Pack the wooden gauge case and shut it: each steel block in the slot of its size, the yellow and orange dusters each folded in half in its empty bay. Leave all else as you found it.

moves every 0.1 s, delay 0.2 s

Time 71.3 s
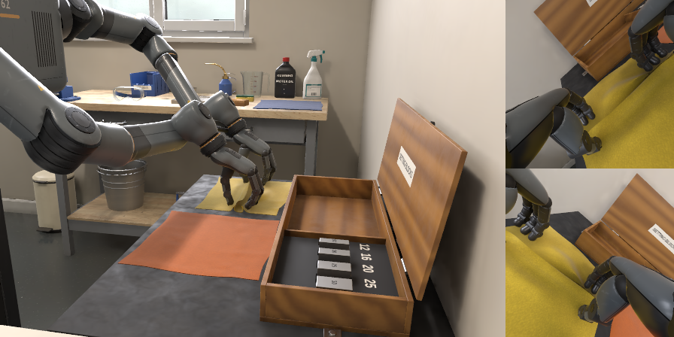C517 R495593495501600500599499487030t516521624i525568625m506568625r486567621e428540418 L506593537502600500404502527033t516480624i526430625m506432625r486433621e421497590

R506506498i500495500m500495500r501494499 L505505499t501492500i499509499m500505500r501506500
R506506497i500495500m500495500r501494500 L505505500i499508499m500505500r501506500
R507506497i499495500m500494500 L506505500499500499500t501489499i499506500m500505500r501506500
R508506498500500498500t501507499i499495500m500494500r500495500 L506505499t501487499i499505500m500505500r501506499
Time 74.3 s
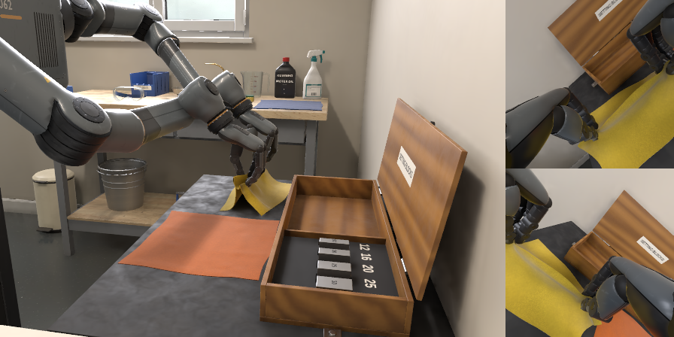C517 R500580494503600500599497486000t516532623i523545623m506545623r487548621e432536417 L510579536504600499404504527000t515465626i523453624m506452624r487452621e421489591

hold
hold
R502488495500499498500 L500488495499500498500
R503474489500499497500 L501474490499499497500
R504466483500499496500 L501466484499499497500
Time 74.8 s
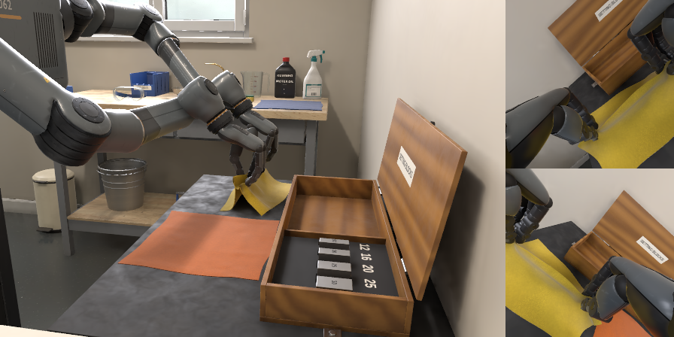C517 R500579494503600500599497486000t516532623i523545623m506545623r487548621e432537417 L510579536504600499404504527000t515465626i523453624m506452624r487452621e421489590

R505465477499499496500e505492478 L502465477499499496500
R506470468499499496500e503493471 L504470467499499496500
R506478459499500496500e497497464 L505478459500499496500e516503493
R506487452500500496500e491500460 L506487452499500496500
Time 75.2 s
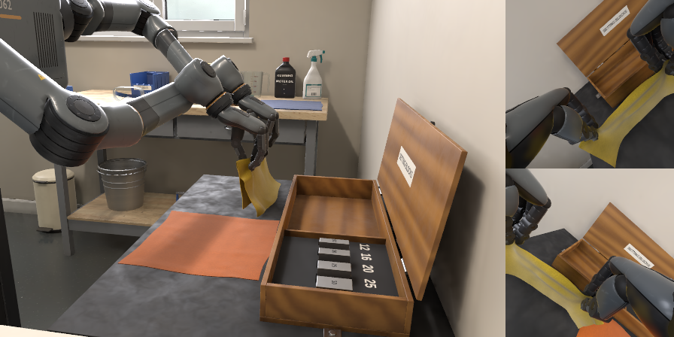C517 R502566487508600499599492488000t516532623i523545623m506545623r487548621e433534410 L511566529509600497404509526000t515465626i523453624m506452624r487452621e419485591

R507493450500500497500 L507493450499500497500
R514498453499500497500 L513498453499500497500
R521503460499500496500 L521502460499500496500
R530508473 L531509474499500496500
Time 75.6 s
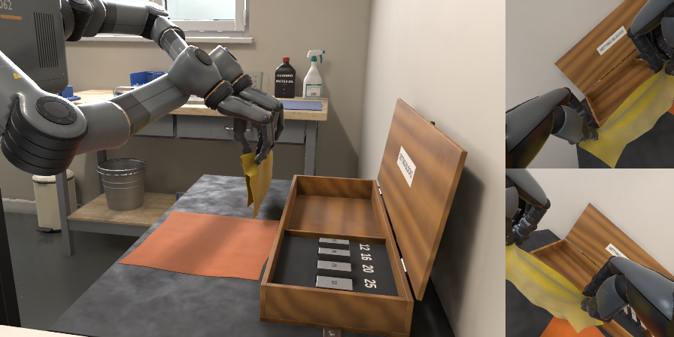C517 R505560468514599499598486489000t516532623i523545623m506545623r487548621e430534393 L513559510514599496404514525000t515465626i524453624m506452624r487452621e429489586

R537513484500500497500e506493500 L537514485499501496500
R538514492499500497500 L537516492
R534516494499500497500 L534516495500500497500
R531516495500500497500 L531516496499500497500e514513481
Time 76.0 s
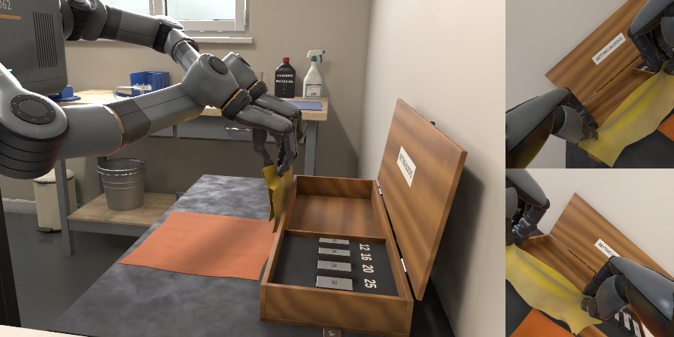C517 R517563455519598498598481489000t516532623i523545623m506545623r487548621e429532387 L526562496519598495405520525000t515465626i524453624m506452624r487452621e440499577

R529517494500500497500 L530517496499500497500
R528517495500500496500 L529518496499500497500
R527518496500500496500 L527519497499500496500
R526518496500500496500 L526519497499500496500
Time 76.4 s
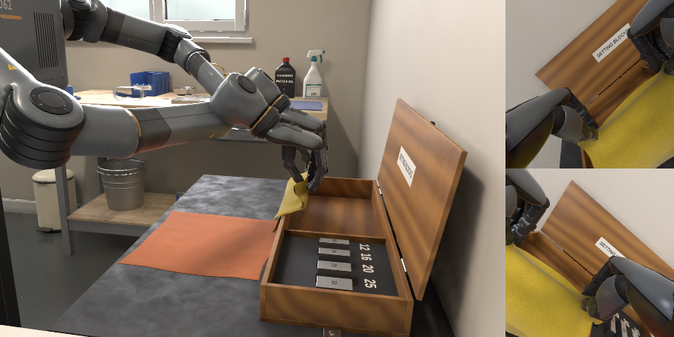C517 R531570452522597497597478489000t516532623i523545623m506545623r487548621e432530392 L540569494522597494406523525000t515465626i524452624m506452624r487452621e446505568

R524517496500500496500 L524518497499500496500
R521517497500500497500 L521517498500500496500
R518516497500500497500 L519516499500500496500
R516515498500500496500 L517516499499500497500
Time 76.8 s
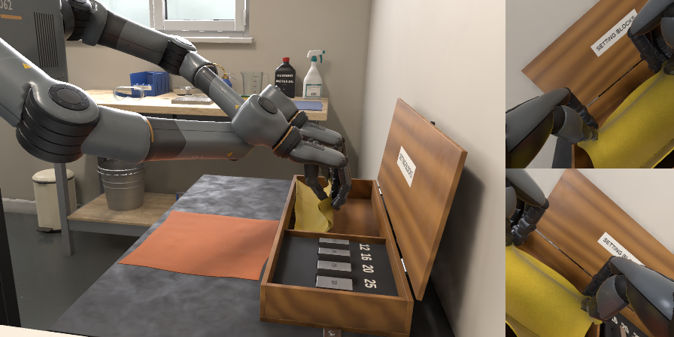C517 R543578450527596497596473489000t516532623i523545623m506545623r487548621e435530399 L551577492526596493407527524000t515465626i524452624m506452624r487452621e450513558

R515516498499500497500 L516516498499500497500m500508496
R514515498499500497500 L515515499499500497500
R513513498500500497500 L513513499499500497500
R507509499 L507508499
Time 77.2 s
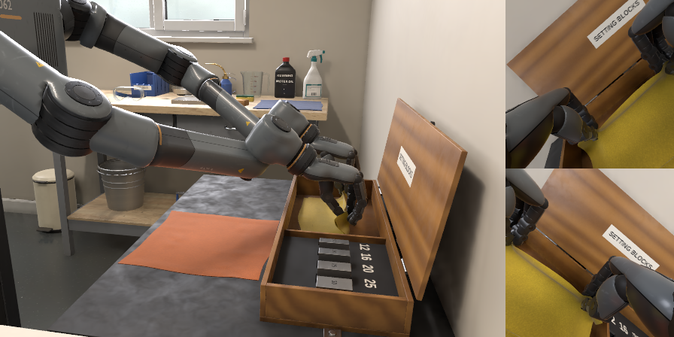C517 R551585449531595496594469489000t516532623i523545623m506545623r487548621e437530407 L559584490530595492408531524000t515465626i524452624m506452624r487452621e451519549

L502503500
hold
hold
hold
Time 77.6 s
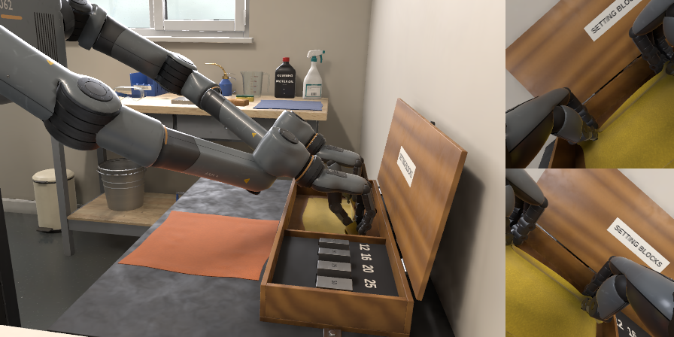C517 R554589448533594496594467489000t516532623i523545623m506545623r487548621e438529413 L563588490533594491409534524000t515465626i524452624m506452624r487452621e451523544

hold
hold
Rt504525491
Rt503520494i499493497m500500499r500505501 Lt505471489i499510496m500503498r500495501
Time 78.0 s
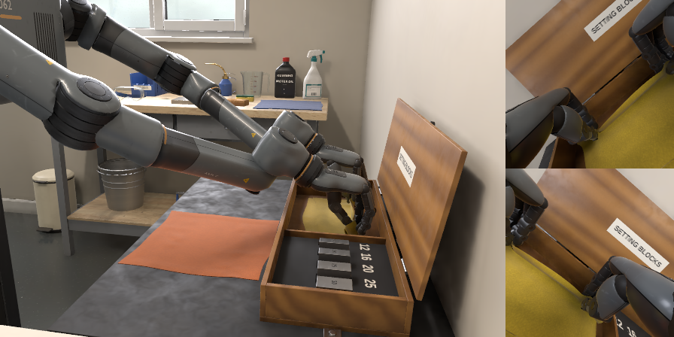C517 R554588448533594496594467489000t516532623i523545623m506545623r487548621e438529413 L563588490533594491409534524000t515465626i524452624m506452624r487452621e451523544

Rt501500500i501514503m500519503r498521503 Lt502497498i501488502m500484502r498479503
Rt501478501i503536503m500535503r497533502 Lt502521499i503466502m500468501r497469502
Rt501470501i504540501m500536502r497532500 Lt502530499i504463501m500466501r497469499
Ri503531498m500522499r498519498 Lt501531499i503471498m500477499r498481498
Rt500487499m500512499 Li502485497m500488499
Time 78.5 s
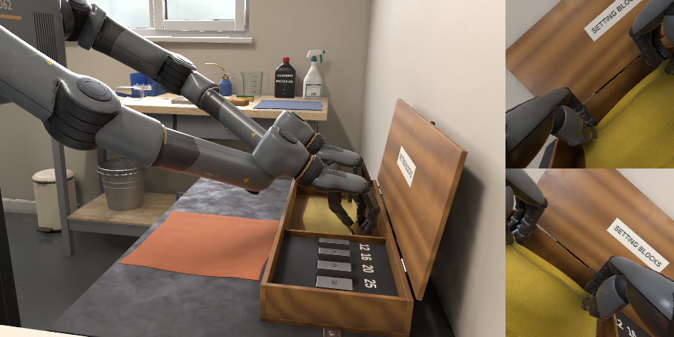C517 R554588448533594496594467489013t517530623i524558627m506562626r486566624e438529413 L563588490533594491409534524009t516465624i524441627m506438626r486434624e451523544

Rm500513499r499506498 Lt500512498m500488499r499493499
Rm500516499r499506499 Lt500508499m500485499r499494499
Rm500518499 Li500499500m500482499
Rm500520499r499506499 Lt500507499m500481499r500495499
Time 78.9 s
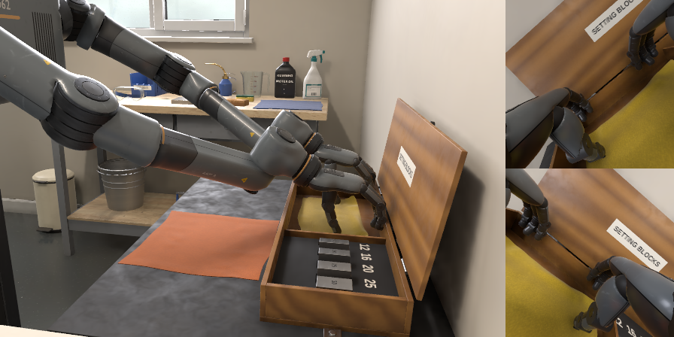C517 R553588448533594496594467489061t517505624i527588625m506577624r484584622e438529412 L562587490533594491409534524059t517492624i527412625m506422624r484416622e451523544

R505500499m500521499r500505499 Lm500480499r500496500
Rm500520499 Lt500506500m500480499r500497500
Rm500517500 Lm500480499r500499500
Lm500480499
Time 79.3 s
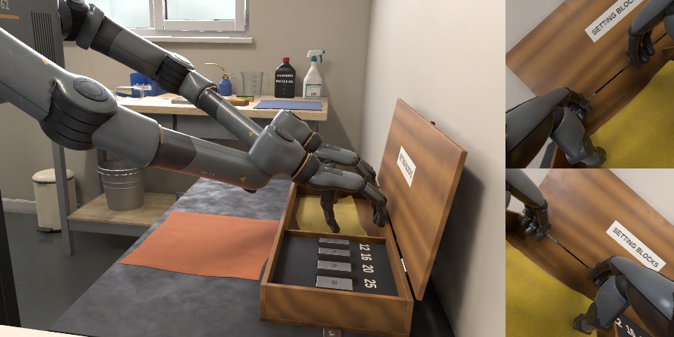C517 R553587449534594496593466489067t517504623i527589625m506586623r484589621e437529412 L561587490533594491409534524067t517497623i527411625m506417624r484410621e451523544

Rm500517500 Lt500499500r500501500
Rt500501500 Lt500496500
R507501498m500517500 L506501499m500484500
R506497497r500501501 L506498499t500496500r500501500
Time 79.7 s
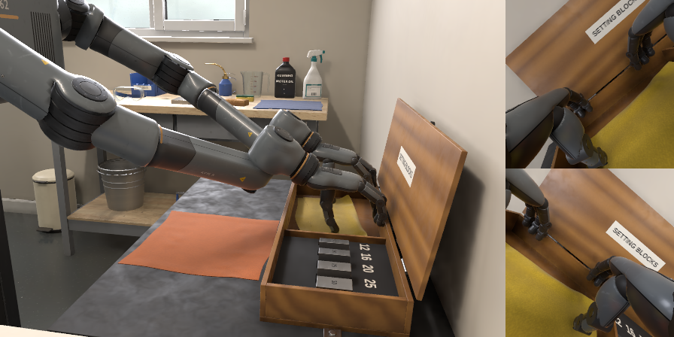C517 R553587449534594496593466489068t517504623i527589625m506588623r483590620e437529412 L561586490534594491409535524072t517500623i527411625m506411623r483409621e451524545

R506493497 L506494499
R505493497m500516500r500500501e503494493 L505491499t500499500m500485500e505487504
R503487498 L504486499
R501477499r500499500 L502478499
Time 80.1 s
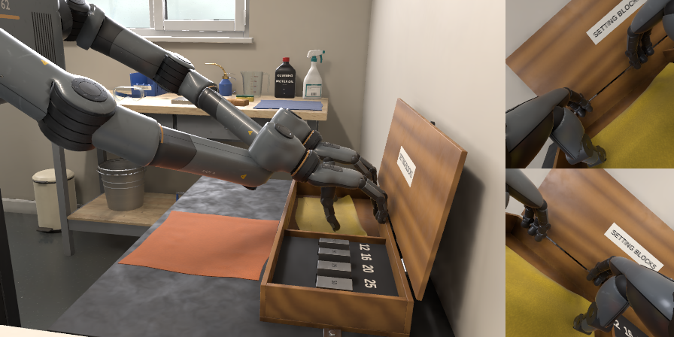C517 R553586449534594496593466489068t517505623i527589625m506589624r483591621e437529411 L561585490534594491409535523069t517496623i527411625m506410624r484410621e451523546

R493474501500500502500m500503500 L494472500501500502500m500490500
R484471503500500503500m500498500r500499500 L483471502501500504500m500503500
R471472504501500506500m500490501 L470471504501500506500m500511500
R459474505501499509500m500489500e493499470 L459473505502500509500m500513500e493466533
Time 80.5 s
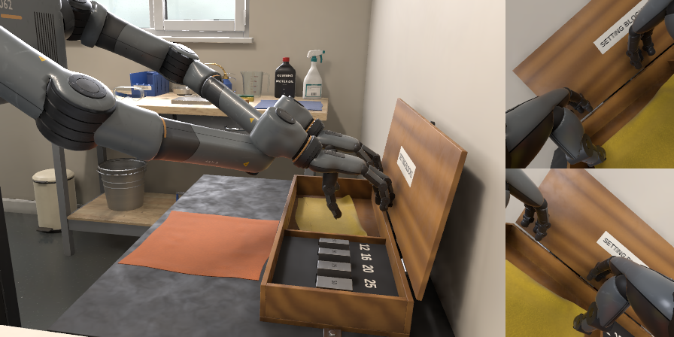C517 R552578448533594496594467488074t517505623i527589625m506603624r484590621e438527405 L561577490532594492409533524075t517495623i527411625m506397624r484411621e452516551

R452479500501499509500m500491500e489501468 L452479501503500510500e492469529
R449488492501500508500e482506467 L449488493502501508500e490479523
R449497483501501507500e477509466 L449497485502501507500
R449503479500501506500 L451502480502501506500
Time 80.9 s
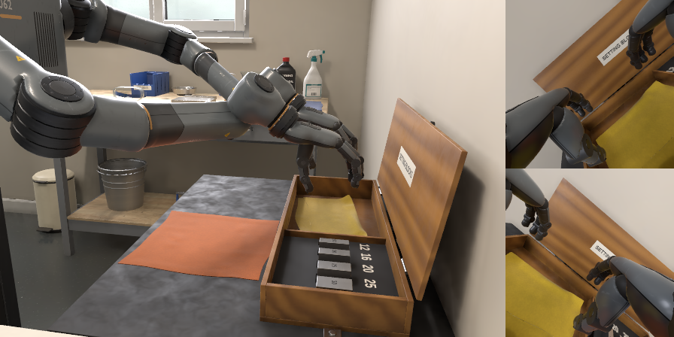C517 R539567450525597498596475489069t517505623i527589625m506592625r484590621e434528392 L548567492524597494406525524070t517496623i527411625m506408624r484411621e449503564

R449507477500501505500 L451505478501501505500
R450507476500501505500 L451506479501501504500
R450507476500501505500e466502469 L452506479501501504500
R449507476500500505500e464499469 L451507478501501504500
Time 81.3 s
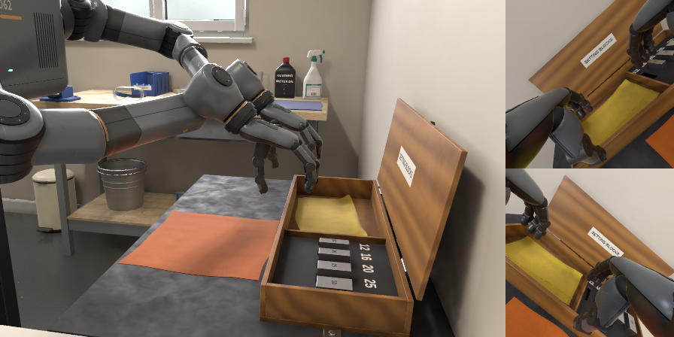C517 R514567442516599499598484487068t517505623i527589625m506590625r484590621e422532378 L523566485515599496405515526069t517496623i527411625m506410624r484411621e446502569

R450509475500500505500e462497470 L452508478501501504500
R451512475500501505500e461496473 L454510480501500505500
R456520479501501505500e463496479 L459519482501500505500
R464532483501501506500 L466531485502501505500
